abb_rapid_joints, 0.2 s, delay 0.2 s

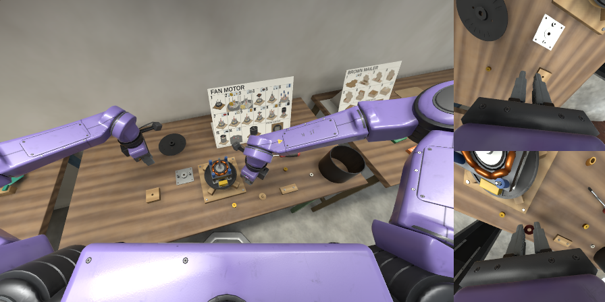R joints 115 31 52 126 76 69 14, 362 -92 136, 0 -1 -100, 80 -59 1, 21. L joints 112 73 59 120 62 93 -42, 426 306 172, 0 0 -100, -87 -50 0, 17. Torso joints 831. Base. Head 0 57. Camera 120 1 713, 54 0 -84, 0 -100 0
T_ROB_R: MoveAbsJ [115.0,30.5,51.9,125.6,75.5,68.6,14.3], vmax, fine, tool0;
T_ROB_R: g_MoveTo 20.7;
T_ROB_L: MoveAbsJ [111.6,73.3,58.6,120.4,61.8,93.2,-42.4], vmax, fine, tool0;
T_ROB_L: g_MoveTo 17.4;
Set_torso [830.9];
Set_base [0.0,0.0,0.0];
Set_head [0.1,57.4];

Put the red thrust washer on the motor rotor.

T_ROB_R: MoveAbsJ [117.8,18.2,64.4,110.5,88.2,79.2,4.9], vmax, fine, tool0;
T_ROB_R: g_MoveTo 0.0;
Set_base [0.1,0.0,0.0];
Set_head [0.1,57.2];
